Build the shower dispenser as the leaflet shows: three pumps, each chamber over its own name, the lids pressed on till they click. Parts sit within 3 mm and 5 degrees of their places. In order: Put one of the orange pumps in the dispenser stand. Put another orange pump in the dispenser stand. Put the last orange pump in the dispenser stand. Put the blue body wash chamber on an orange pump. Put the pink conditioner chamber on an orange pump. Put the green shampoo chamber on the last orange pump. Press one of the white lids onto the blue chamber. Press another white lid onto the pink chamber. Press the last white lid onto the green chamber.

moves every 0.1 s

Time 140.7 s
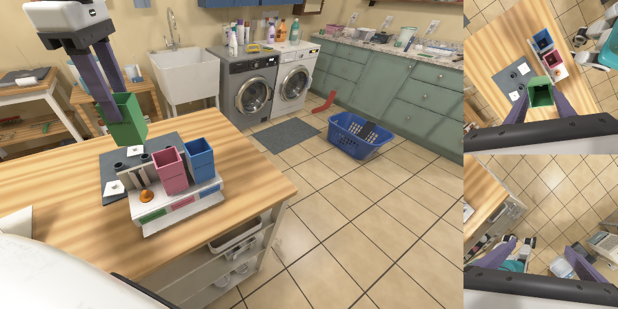C543 R585540274500600500592500462128e605482202 L441549334499600501517501401055e384512296 E523543

L509501461499482499500
L509503462499484500500
L509506467498486500500
L506515480498488499500
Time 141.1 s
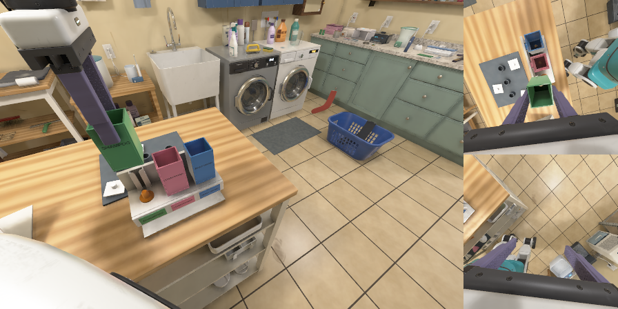C543 R585540274500600500592500462128e605482202 L444550318499600500540501409055e381514293 E523543

L503523492499490499500
L501525498
L500522500e496507497
L500513500500500500500
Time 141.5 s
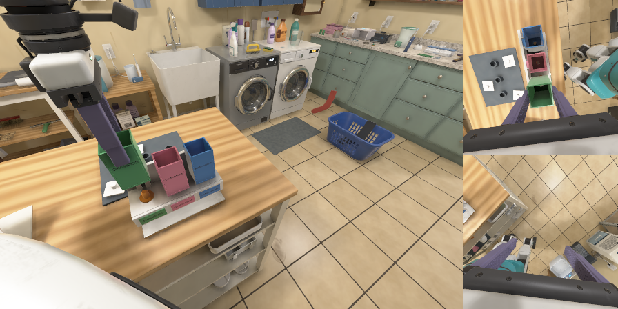C543 R585540274500600500592500462128e605482202 L445561315500600499548499413055e378518292 E523543

L500504500
hold
hold
hold
L501503499
